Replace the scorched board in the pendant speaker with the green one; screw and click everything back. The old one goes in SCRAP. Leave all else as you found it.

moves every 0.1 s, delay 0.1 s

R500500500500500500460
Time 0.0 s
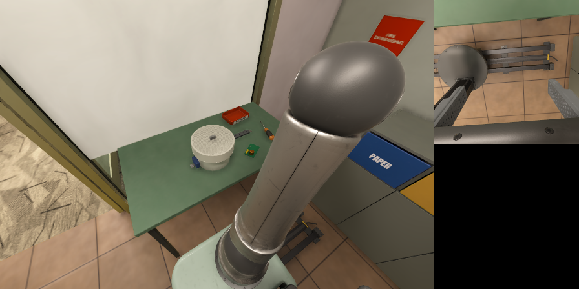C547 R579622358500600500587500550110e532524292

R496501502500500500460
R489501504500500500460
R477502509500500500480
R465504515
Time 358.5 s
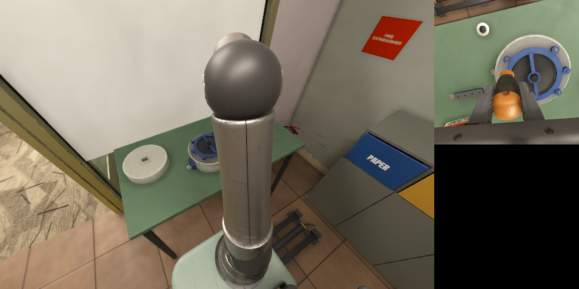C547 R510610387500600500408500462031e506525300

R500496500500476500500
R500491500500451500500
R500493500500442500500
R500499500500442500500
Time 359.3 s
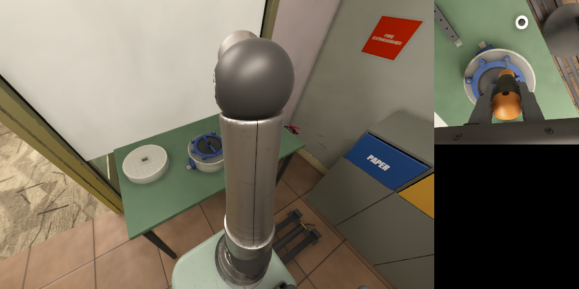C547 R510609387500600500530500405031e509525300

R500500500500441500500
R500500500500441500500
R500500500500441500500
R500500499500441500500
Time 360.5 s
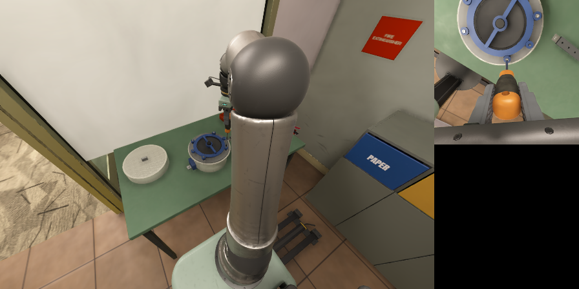C547 R510609386500600500515500599031e513525300

R500503500500441500500
R501506500500450500500
R500504500501491500500
R500502499500535500500
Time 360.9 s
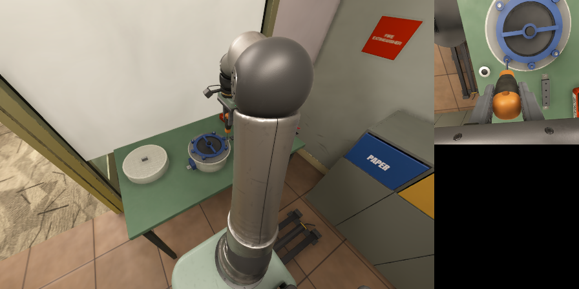C547 R510610386500600500453500589031e514525300

R499502500500555500500
R500502500500560500500
R500502500500560500500
R500502500500560501500
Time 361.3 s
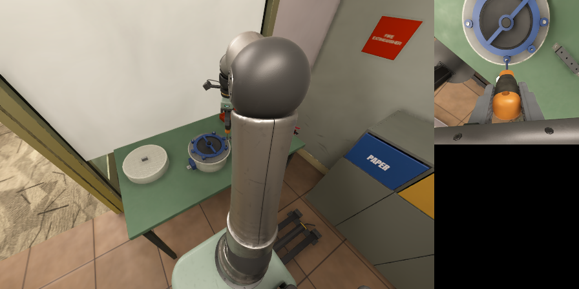C547 R510610386500600500541500591031e513525300

R500502501500561500500
R499502501500561500500
R500502501500560500500
R500502500500560501500
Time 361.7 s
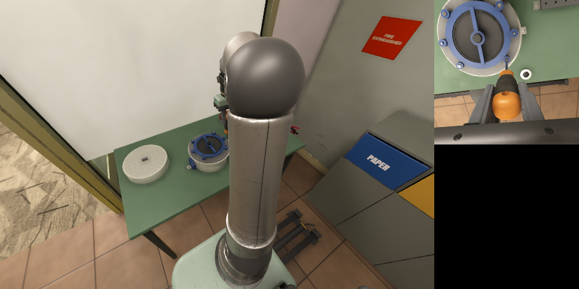C547 R510610387500600500594500535031e512525300

R500502500500560500500
R500502500500561500500
R500502501500561500500
R500502501500560500500
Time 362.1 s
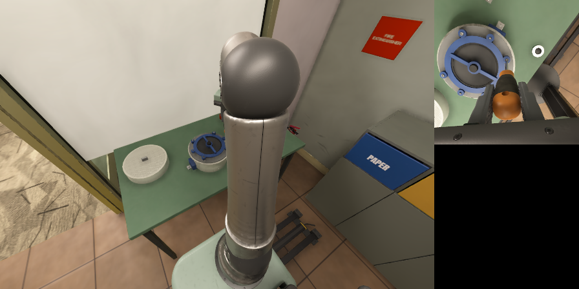C547 R510610387500600500586500449031e510525300

R500502500500560500500
R500502500500560500500
R500502500500561500500
R500502500500561500500
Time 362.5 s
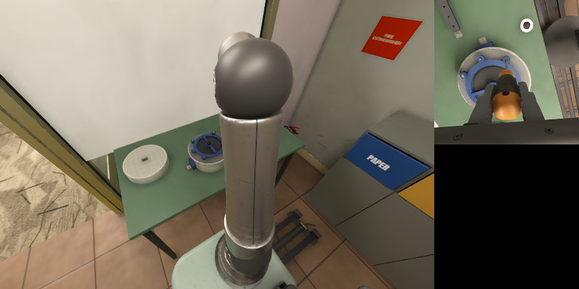C547 R510610387500600500503500400031e508525300

R501502500500560500500
R501502500500560500500
R500502500500560500500
R500502500500556500500
